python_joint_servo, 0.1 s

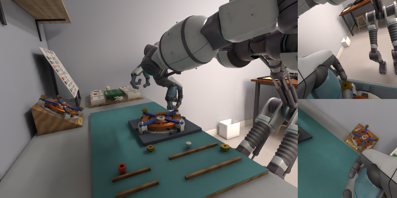R joints 149 84 -115 124 73 -59 37, 641 -386 121, 0 1 -100, 99 16 0, 17, tips 24 32 133, 26 85 135, 9 55 92. L joints 135 28 -109 102 136 -67 -82, 584 -39 69, 0 2 -100, 79 62 1, 14, tips 25 -33 133, 26 -82 135, 9 -54 83. Torso joints 363. Base. Camera 923 626 313, -30 -92 -25, -94 33 -9
right.servo_j([2.603, 1.460, -2.004, 2.167, 1.271, -1.023, 0.641])
right.gripper.move(0.017)
right.move_thumb(0.024, 0.032, 0.133)
right.move_index(0.026, 0.085, 0.135)
right.move_middle(0.009, 0.055, 0.092)
left.servo_j([2.350, 0.486, -1.898, 1.781, 2.370, -1.178, -1.439])
left.gripper.move(0.014)
left.move_thumb(0.025, -0.033, 0.133)
left.move_index(0.026, -0.082, 0.135)
left.move_middle(0.009, -0.054, 0.083)
torso.move(0.363)
base.move(0.000, 0.000, 0.000)

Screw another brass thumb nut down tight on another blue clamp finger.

right.servo_j([2.607, 1.460, -2.001, 2.167, 1.275, -1.028, 0.638])
right.move_thumb(0.023, 0.031, 0.133)
right.move_index(0.025, 0.085, 0.135)
left.servo_j([2.440, 0.580, -1.997, 1.919, 2.317, -0.832, -1.040])
left.gripper.move(0.013)
left.move_thumb(0.024, -0.034, 0.133)
left.move_index(0.025, -0.082, 0.135)
left.move_middle(0.009, -0.054, 0.090)
torso.move(0.361)
